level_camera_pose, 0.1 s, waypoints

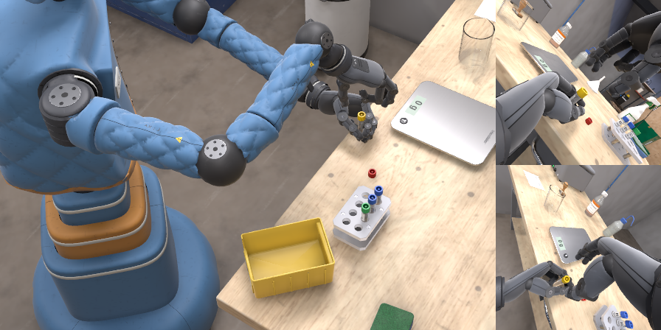R 149 1284 1180, -1 100 -1, 100 1 7, 65, tips 17 9 124, 27 90 125, 6 90 125, -13 40 67. L 146 1369 1157, 19 10 -98, -98 0 -19, 0, tips 17 -43 123, 24 -55 124, 6 -53 124, -13 -41 61. Camera 1409, -6 78 62, 100 7 0
R537821545499600499600501507065t500500500i500500500m500500500r500500500 L537842539519510402402500481000t500500500i500500500m500500500r500500500

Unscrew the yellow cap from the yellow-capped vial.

R537823545500600499600500507042t500514500i499490500m500488500r500500501 L536842539519510402402500481000t500499500i500501500m500501500r500499500
